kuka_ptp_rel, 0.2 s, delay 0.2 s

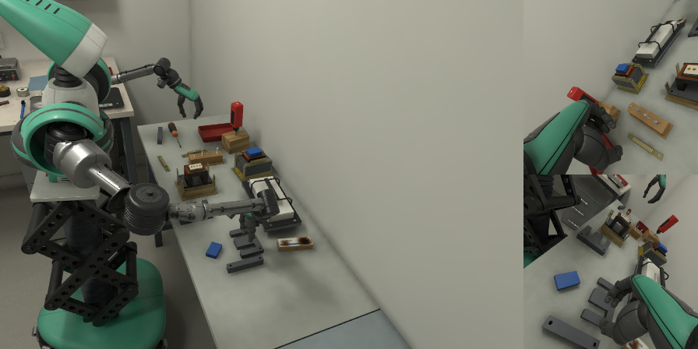R joints 79 55 -87 69 118 -74 -88, 510 -306 96, 1 -8 -100, -8 99 -8, 27, tips 15 26 124, 23 68 125, 6 68 126, -10 40 66, -21 39 60. L joints -10 58 22 131 62 -76 8, 406 320 193, 1 0 -100, -96 30 -1, 29, tips 15 -25 124, 21 -69 126, 4 -69 125, -12 -70 122, -28 -72 109. Torso joints 298. Base. Camera 238 -1173 1005, 26 76 -59, 96 -26 8

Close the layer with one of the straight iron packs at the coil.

R: PTP_REL {A1 -1.78, A2 0.80, A3 0.24, A4 -1.08, A5 0.24, A6 0.39, A7 -2.51}
R: GRIP(27.2)
L: PTP_REL {A1 -0.09, A2 -0.07, A3 0.12, A4 -0.03, A5 0.04, A6 0.00, A7 -0.11}
L: GRIP(29.6)
